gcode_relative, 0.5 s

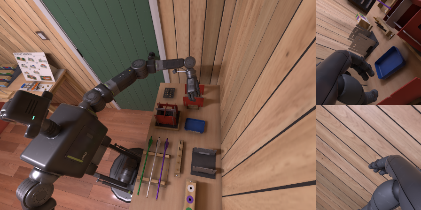R 409 -193 452, 17 98 11, 96 -19 19, 96, tips 15 -12 123, 21 106 124, 4 106 125, -13 107 122, -28 104 102. L 487 518 171, 29 -6 -95, -13 99 -10, 26, tips 15 -26 124, 24 -67 125, 6 -67 126, -10 -40 66, -21 -39 60. Base. Camera 590 -54 981, -32 47 -82, 93 33 -17

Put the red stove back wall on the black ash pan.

T1 G91 G1 X0.4 Y0.4 Z-0.1
T2 G91 G1 X-7.6 Y20.3 Z-20.4 A0.0 B0.8 C-0.9 S25.9
